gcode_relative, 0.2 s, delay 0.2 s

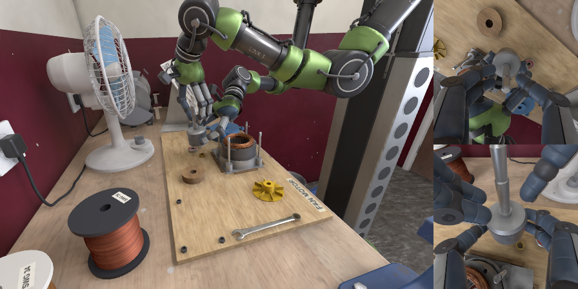R 611 46 94, 81 20 -55, 23 -97 -2, 47, tips 0 -31 144, 12 33 146, -12 34 146. L 614 42 153, -9 3 -100, 46 -89 -6, 30, tips 0 24 146, 12 -23 147, -12 -22 147. Base. Camera 721 562 322, -27 -86 -44, -95 32 -3

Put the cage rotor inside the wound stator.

T1 G91 G1 X0.0 Y0.0 Z0.0 A0.0 B0.0 C0.0 S32.5
T2 G91 G1 X0.0 Y0.0 Z0.0 A0.0 B0.0 C0.0 S24.1
T2 M100 (thumb) 0.0 -5.6 -0.1
T2 M100 (index) 0.0 5.4 -0.1
T2 M100 (middle) 0.0 5.2 0.3
